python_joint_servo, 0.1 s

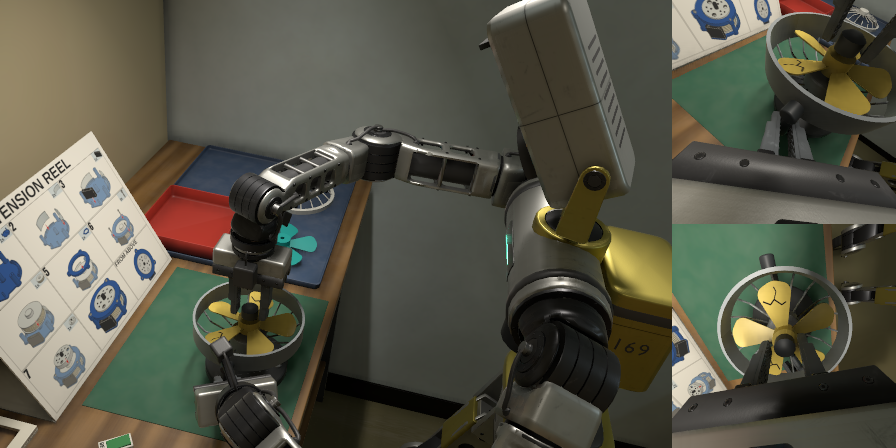R joints 90 0 -85 67 -92 94 156, 477 56 995, 0 0 -100, -100 -2 0, 36. L joints 20 45 -25 107 -101 55 -35, 479 148 916, 42 -71 -57, -86 -51 0, 12. Torso joints 426. Base. Camera 259 761 1670, 12 -82 -56, -97 -22 12
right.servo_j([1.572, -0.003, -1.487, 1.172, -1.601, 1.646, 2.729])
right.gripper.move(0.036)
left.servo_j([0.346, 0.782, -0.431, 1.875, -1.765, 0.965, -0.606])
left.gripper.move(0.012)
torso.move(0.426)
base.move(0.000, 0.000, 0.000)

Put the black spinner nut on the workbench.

right.servo_j([1.572, -0.006, -1.487, 1.167, -1.600, 1.650, 2.907])
left.servo_j([0.347, 0.783, -0.435, 1.875, -1.772, 0.967, -0.606])
left.gripper.move(0.000)
